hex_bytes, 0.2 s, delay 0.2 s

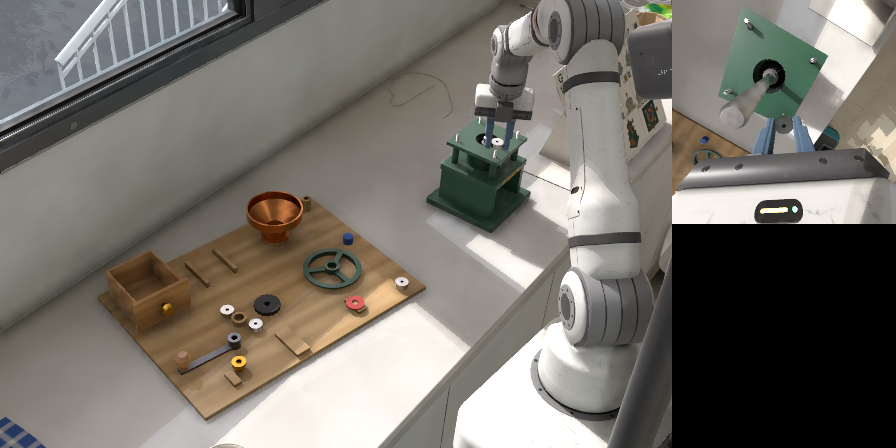R 347 1029 1520, 0 100 2, 99 0 -14, 25. Base. Camera 1233, 1 64 77, 100 -2 0

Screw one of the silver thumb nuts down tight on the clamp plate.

800800839800800800FFF800800800
